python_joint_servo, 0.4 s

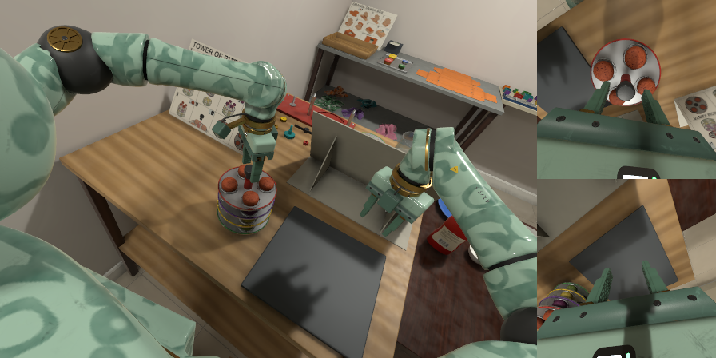R joints 112 59 -94 90 -124 119 21, 525 -376 176, 0 0 -100, -51 -86 0, 52. L joints 122 -5 -108 63 149 -100 44, 527 -57 191, 0 1 -100, 76 65 1, 56. Torso joints 275. Base. Camera 98 -188 605, 70 13 -70, 34 -93 16
right.servo_j([1.952, 1.037, -1.636, 1.564, -2.168, 2.073, 0.360])
right.gripper.move(0.052)
left.servo_j([2.132, -0.089, -1.892, 1.106, 2.605, -1.745, 0.772])
left.gripper.move(0.056)
torso.move(0.275)
base.move(0.000, 0.000, 0.000)

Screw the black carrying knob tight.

right.servo_j([1.953, 1.037, -1.636, 1.566, -2.168, 2.074, 0.361])
left.servo_j([2.132, -0.082, -1.890, 1.128, 2.593, -1.733, 1.541])
